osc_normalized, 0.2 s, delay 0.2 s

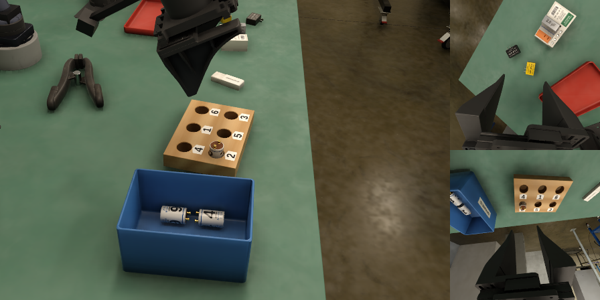R 411 -212 152, 42 10 -90, -24 97 0, 45. L 346 301 109, 33 -1 -95, -76 -60 -26, 75. Camera 548 -730 485, -12 75 -65, 98 20 5

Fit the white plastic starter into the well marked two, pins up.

done
